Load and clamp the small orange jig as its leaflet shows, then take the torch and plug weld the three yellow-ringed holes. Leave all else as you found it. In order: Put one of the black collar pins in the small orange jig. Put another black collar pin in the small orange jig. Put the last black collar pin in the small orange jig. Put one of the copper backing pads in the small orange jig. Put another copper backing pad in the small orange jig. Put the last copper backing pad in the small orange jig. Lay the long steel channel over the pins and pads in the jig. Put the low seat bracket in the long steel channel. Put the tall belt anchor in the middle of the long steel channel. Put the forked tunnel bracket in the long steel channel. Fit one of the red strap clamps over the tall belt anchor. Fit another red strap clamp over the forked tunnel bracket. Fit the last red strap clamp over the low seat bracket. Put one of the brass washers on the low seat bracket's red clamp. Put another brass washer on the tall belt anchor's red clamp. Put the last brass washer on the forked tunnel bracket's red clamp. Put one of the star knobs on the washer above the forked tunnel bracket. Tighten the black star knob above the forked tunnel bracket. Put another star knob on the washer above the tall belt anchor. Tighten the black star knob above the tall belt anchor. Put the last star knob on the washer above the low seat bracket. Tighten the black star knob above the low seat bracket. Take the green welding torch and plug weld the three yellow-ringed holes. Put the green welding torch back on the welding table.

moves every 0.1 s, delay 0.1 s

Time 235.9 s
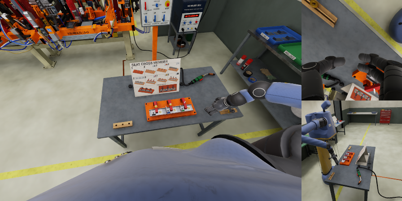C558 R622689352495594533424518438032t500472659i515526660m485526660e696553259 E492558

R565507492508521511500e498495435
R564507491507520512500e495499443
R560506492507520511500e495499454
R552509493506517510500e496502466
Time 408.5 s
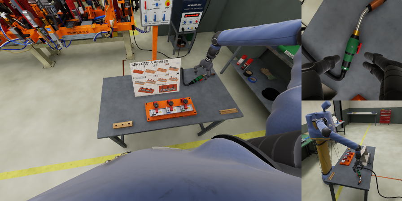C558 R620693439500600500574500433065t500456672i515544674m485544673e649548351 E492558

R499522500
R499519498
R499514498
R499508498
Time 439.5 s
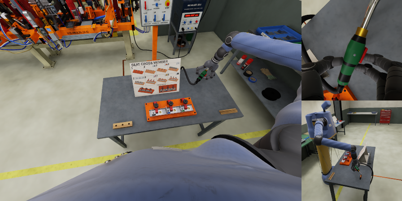C558 R619687433486599504589514457036t500468659i515537662m485517661e665569331 E492558

R494528508501505489500
R495529505502502493500
R497526500
R498520498
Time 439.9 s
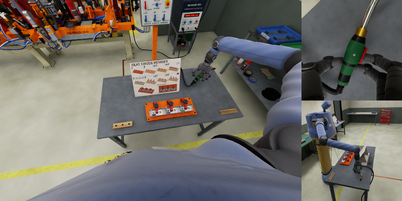C558 R618700437502600505586501449036t500467659i515536662m485517661e657574340 E492558

R499514498499500500500t500515492i500489496m500487494
R498510499497500501500
R498505499498500502500
R499500499499500501500
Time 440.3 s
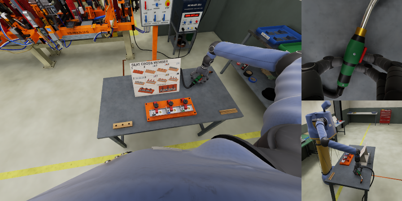C558 R617708437502600503586500449036t500468659i515536662m485517661e653578342 E492558

hold
hold
R499500498t500513494i500490497m500488495
Rt500506497i500495499m500494498
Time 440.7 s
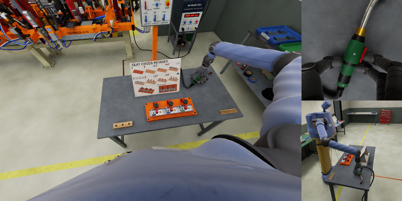C558 R618709438501600502586500449036t500468659i515536662m485517661e652579343 E492558

Rt500499500i500500501m500500501
Rt500498500i500502503m500502500
Rt500498500i500502504m500503500
Rt500497500i500499504m500504499
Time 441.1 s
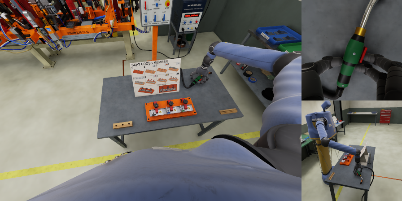C558 R618709438501600502586500449040t500465659i515538663m485518661e652579343 E492558

Rt500495505i500508515m500515500
Rt500488514i500513514m500528517
Rt500486517i500515513
Rt500492512i500518508m500516513
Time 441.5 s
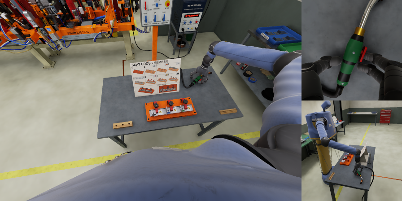C558 R618707438502600503586499449054t500459664i515539672m485531665e653578344 E492558

Rt500497506i500522507m500503504
Rt500498502i500524504m500505503
Rt500496500i500525503m500505502
Rt500479500i500509502m500503501
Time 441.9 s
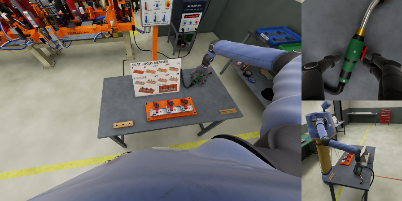C558 R618705439502600503586499449066t500455677i515544679m485545677e653578345 E492558

Rt500490500i500504500m500502501
Rt500501500i500502499m500501500
Rt500509500i500499499m500498500
Rt500518499i500494499m500493500
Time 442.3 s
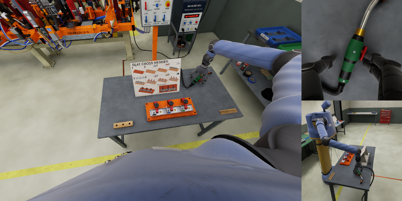C558 R618706439503600502586498449077t500444676i515543678m485544677e652578346 E492558

Rt500525498i500488499m500487500
R501512497t500521498i500490499m500489500
Rt500512499i500494498m500492499
R499510498t500500501i500498496m500495496
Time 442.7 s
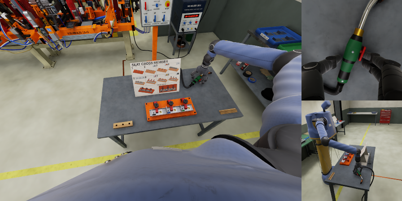C558 R618706439502600501586499449055t500461675i515538676m485541676e652578345 E492558

R499509498t500493502i500503497m500501497
R500507497t500488502i500505498m500506498e499501501
R500504497m500507500
R499502498i500502500
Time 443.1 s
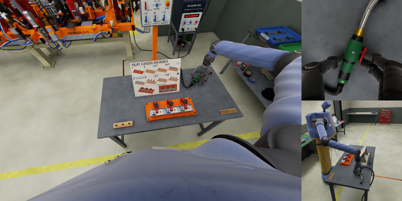C558 R618706439500600503586502449054t500463674i515541674m485539673e653578344 E492558

R497499498t500490503i500504505m500505506
R497497498499500498500t500490503m500504505
R497495498t500491502m500502504
R498494498t500498500m500503502
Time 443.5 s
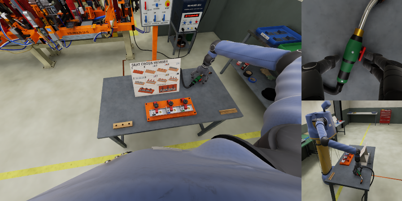C558 R618706438501600503586501449070t500452677i515545677m485544676e653577343 E492558

R499491498t500501499
R500486498
R499482498t500502500
R499475499
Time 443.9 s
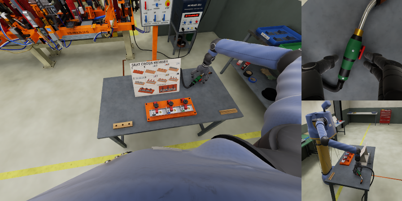C558 R618703437501600502586500449073t500451676i515547678m485547678e654575342 E492558

R499468499
R499462499
R499459499
R499460499
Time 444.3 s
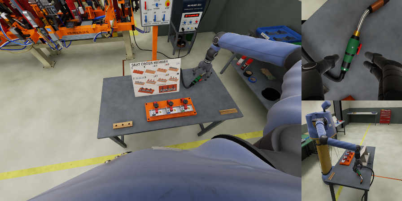C558 R618691437501600503586500449072t500452677i515546678m485547678e657570341 E492558

R499465499e501480502
R499477499e499481504
R499489499e497490505
hold
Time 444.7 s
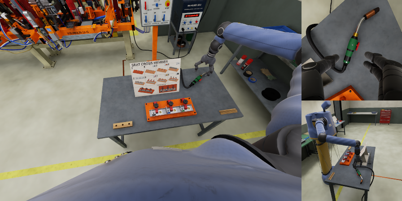C558 R618677438501600503586500449072t500452677i515546678m485547678e659562340 E492558

hold
hold
hold
hold
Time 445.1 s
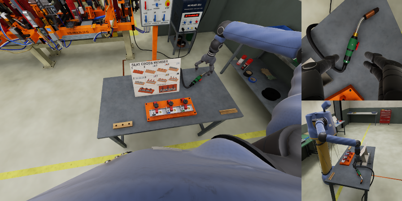C558 R618677437501600502586500449072t500452677i515546678m485547678e658561341 E492558

hold
R499498499
hold
hold
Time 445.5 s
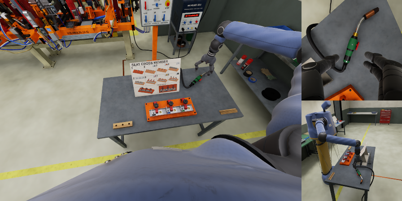C558 R618677438501600502586500449072t500452677i515546678m485547678e658561341 E492558

hold
hold
hold
hold
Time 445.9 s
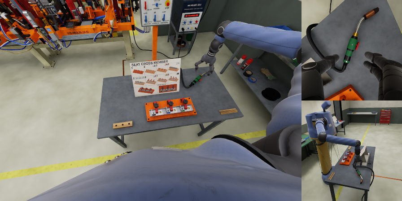C558 R618677438501600502586500449072t500452677i515546678m485547678e658561341 E492558

done
